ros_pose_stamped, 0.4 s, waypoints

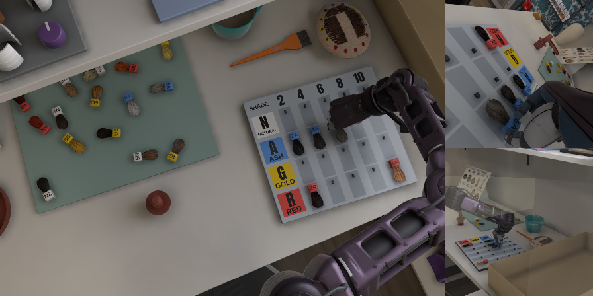R 312 -496 46, 17 -2 -98, 18 98 1, 8, tips 13 25 104, 13 53 105, 6 37 53, -9 35 47, -18 35 43. Base. Camera 177 -104 1130, 20 -12 -97, -52 -85 0
pose: {position: {x: 0.3123, y: -0.4958, z: 0.0458}, orientation: {x: 0.088, y: 0.992, z: -0.002, w: 0.088}}
gripper: {position: 0.0076}
thumb: {thumb_x: 0.0127, thumb_y: 0.0247, thumb_z: 0.1040}
index: {index_x: 0.0133, index_y: 0.0526, index_z: 0.1049}
middle: {middle_x: 0.0057, middle_y: 0.0374, middle_z: 0.0531}
ring: {ring_x: -0.0087, ring_y: 0.0354, ring_z: 0.0469}
little: {little_x: -0.0183, little_y: 0.0351, little_z: 0.0426}
base: {forward: 0.0000, left: 0.0000, turn_left: 0.000}

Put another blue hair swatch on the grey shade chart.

pose: {position: {x: 0.3127, y: -0.4962, z: 0.0438}, orientation: {x: 0.089, y: 0.992, z: -0.004, w: 0.087}}
gripper: {position: 0.0000}
thumb: {thumb_x: 0.0147, thumb_y: 0.0358, thumb_z: 0.1010}
index: {index_x: 0.0147, index_y: 0.0425, index_z: 0.1017}
middle: {middle_x: 0.0057, middle_y: 0.0375, middle_z: 0.0531}
ring: {ring_x: -0.0079, ring_y: 0.0347, ring_z: 0.0474}
little: {little_x: -0.0177, little_y: 0.0342, little_z: 0.0435}
